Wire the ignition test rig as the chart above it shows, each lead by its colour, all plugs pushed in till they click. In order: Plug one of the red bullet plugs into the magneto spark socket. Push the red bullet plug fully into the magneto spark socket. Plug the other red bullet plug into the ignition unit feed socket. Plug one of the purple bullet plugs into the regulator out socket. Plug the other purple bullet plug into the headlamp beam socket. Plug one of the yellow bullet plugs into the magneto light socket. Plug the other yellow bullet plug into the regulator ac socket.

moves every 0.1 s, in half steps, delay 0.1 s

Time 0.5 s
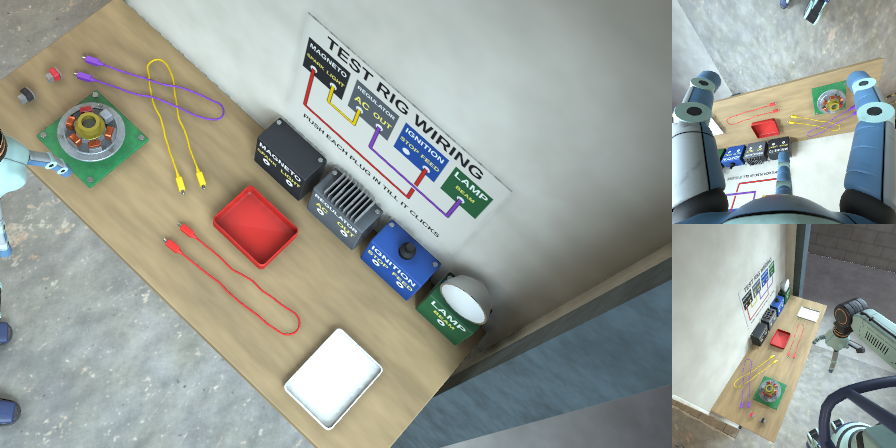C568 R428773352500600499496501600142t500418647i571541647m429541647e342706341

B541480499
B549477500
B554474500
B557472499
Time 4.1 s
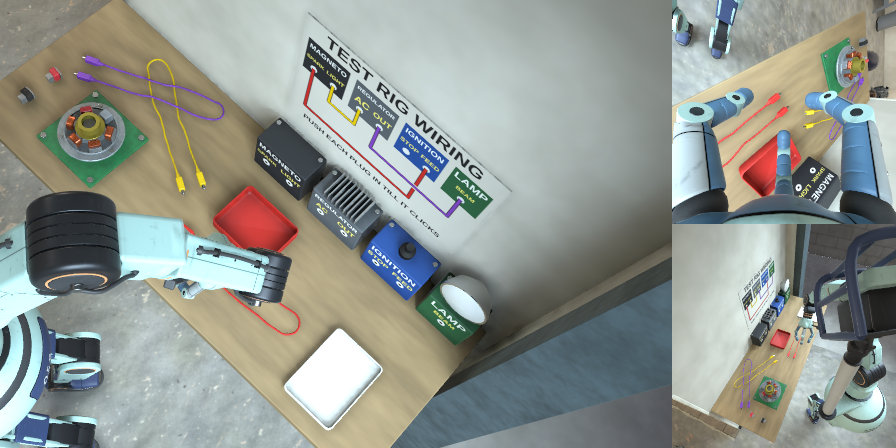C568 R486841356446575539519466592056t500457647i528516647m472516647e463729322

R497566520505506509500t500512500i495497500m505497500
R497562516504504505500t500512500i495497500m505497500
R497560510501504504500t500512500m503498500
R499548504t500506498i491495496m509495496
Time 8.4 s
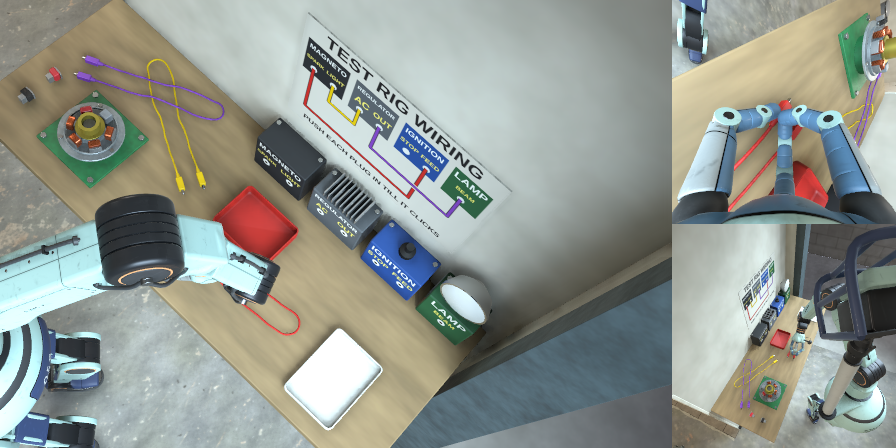C568 R482863366444570544526464590001t500487643i501500637m490507643e475743328

R499446498504532499500t499516491
R503456501504536499500t499516490m518480482
R506470504504536501500
R510478509505536502500t499517490i498502501
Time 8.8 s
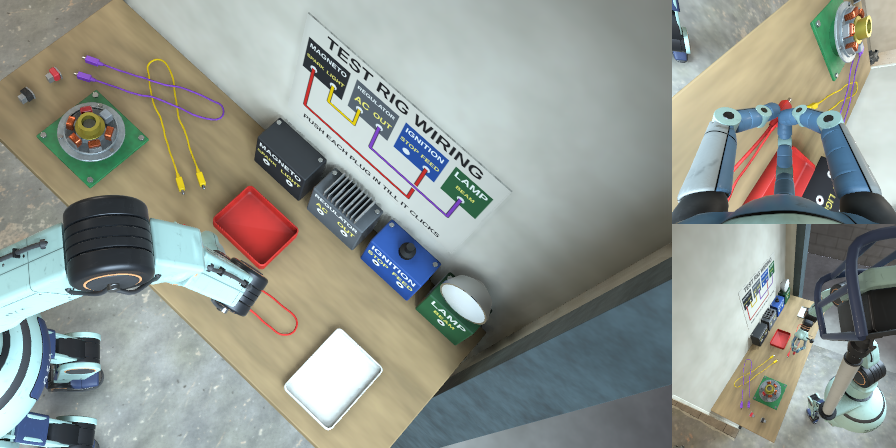C568 R482852367457570557545461581002t500486644i501501638m490507644e467733323

R513484512506536504500
R514488516506536504500t499517490m519479481
R517492517504536505500
R517492519502536506500
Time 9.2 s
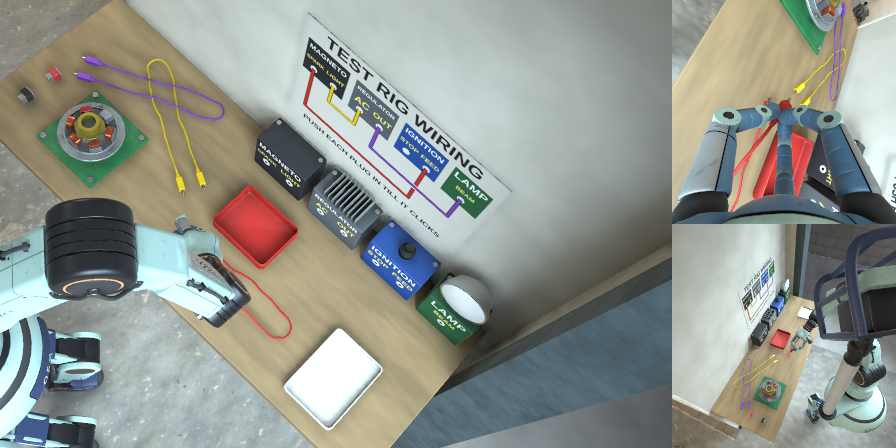C568 R485848370473567569566460564003t500486644i502502639m490507644e463729320

R518494521502536506500t499517489i499501500
R519496523505536507500
R521498524505536507500
R523500524503536508500t499519488i498500500m520477478
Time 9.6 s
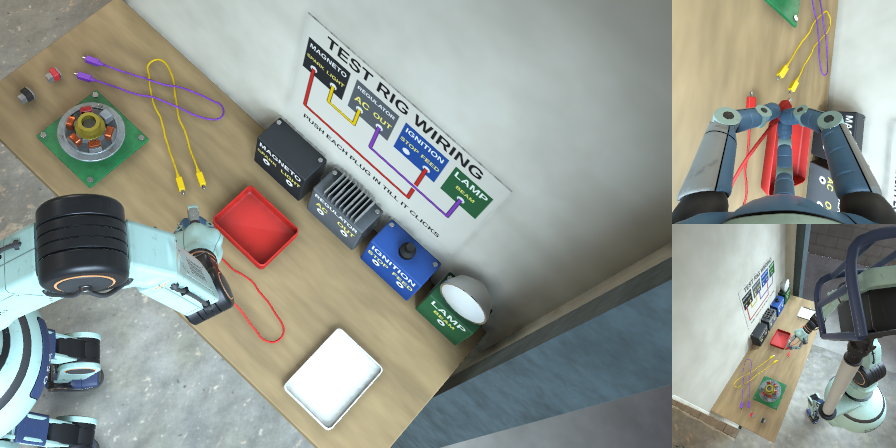C568 R490847375490564576582463543003t500487644i502502639m490507644e461727321

R524500525501536508500t499522486i494498497m523476474
R525500529501536508500t499521486i495499498m522476475
R525500529503536508500t499522486m523476475
R526500531503536508500t499524483i492497495m526475470
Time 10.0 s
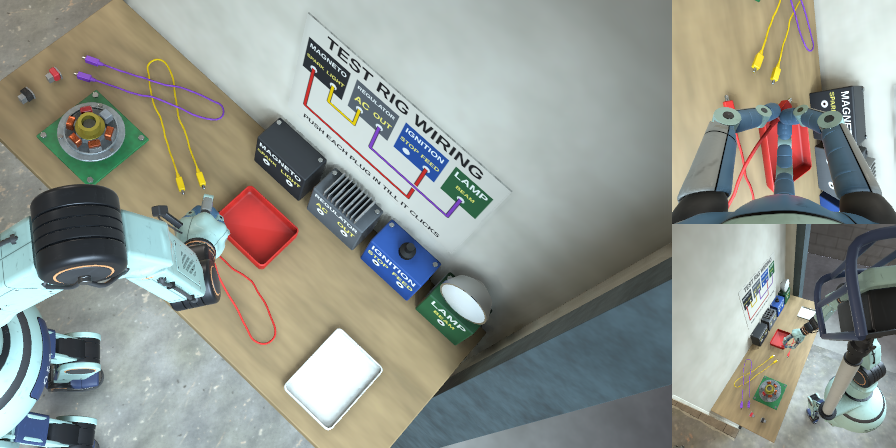C568 R496847381507563577593468518003t500487643i502502639m490507643e460727324

R526500531503536508500t499525482i490496494m527474468
R528502532503536509500t499525482i491496494
R531504534503536509500t499525482i491496495
R532506537503536509500t499525482m527474469
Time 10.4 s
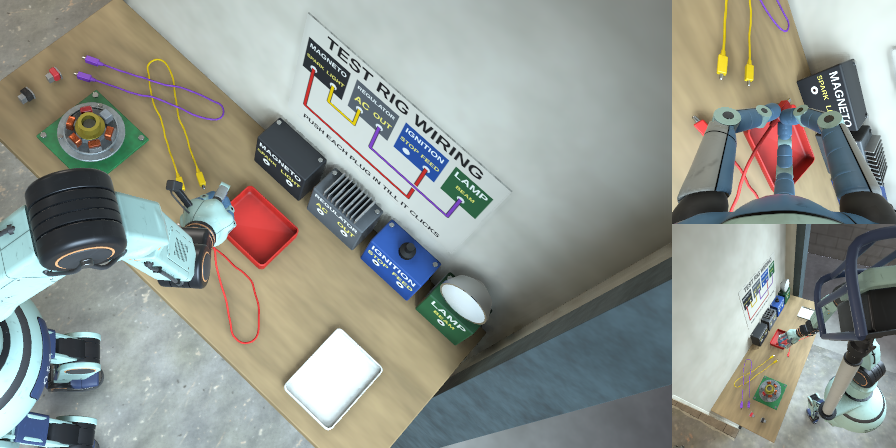C568 R503848388525563574596476488002t500487643i502502639m490507643e459727330

R533508539503532509500t499525482i492496495
R534512541503530509500t499525482
R533520539502522506500t499525482m527473468
R530524538501516504500t499525482i493497496
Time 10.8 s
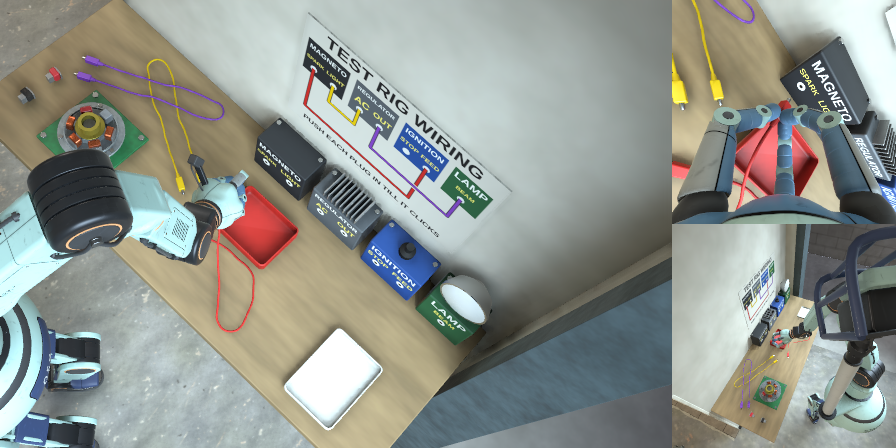C568 R511850397537564568592483466002t500487643i502502639m490507643e460731338

R523524530t499525482
R517518519t499525482
R510510509t499523485i496499499m524474472
Rt498518489i503503503m519477480
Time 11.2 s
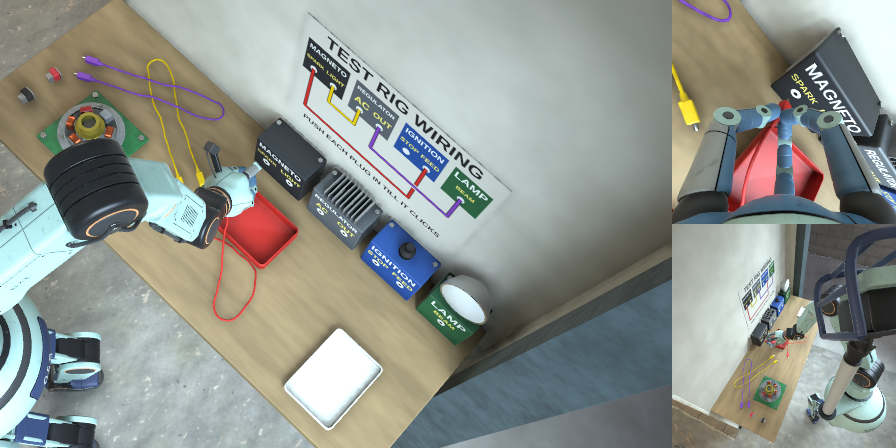C568 R515854402539564566591484461002t500487643i502502639m490507643e463734341

Rt498518489i504503503m519477479
Rt498518489m520477478
Rt498518489i499500500
R501502502503504497500t499516491i489492490m518481483
